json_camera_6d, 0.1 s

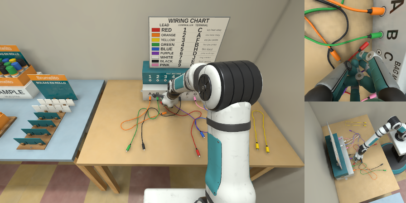R 97 24 936, -9 40 91, 86 -43 27, 19, tips 0 24 107, 16 -5 147, 10 14 147, 5 -9 126, 23 9 79. Base. Head 0 45. Camera 1557, 0 -71 -71
{"arm": {"position": [0.097, 0.024, 0.936], "rotation": [-0.503, -0.810, 0.302, 0.860, -0.434, 0.269], "gripper": 0.019, "thumb": [0.000, 0.024, 0.107], "index": [0.016, -0.005, 0.147], "middle": [0.010, 0.014, 0.147], "ring": [0.005, -0.009, 0.126], "little": [0.023, 0.009, 0.079]}, "base": [0.000, 0.000, 0.000], "head": [0.001, 0.785]}

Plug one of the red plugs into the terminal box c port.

{"arm": {"position": [0.097, 0.024, 0.936], "rotation": [-0.503, -0.810, 0.302, 0.860, -0.434, 0.269], "gripper": 0.024, "thumb": [0.000, 0.028, 0.100], "index": [0.011, -0.004, 0.147], "middle": [0.007, 0.010, 0.146], "ring": [0.011, -0.016, 0.114], "little": [0.020, 0.007, 0.092]}, "base": [0.000, 0.000, 0.000], "head": [0.001, 0.785]}
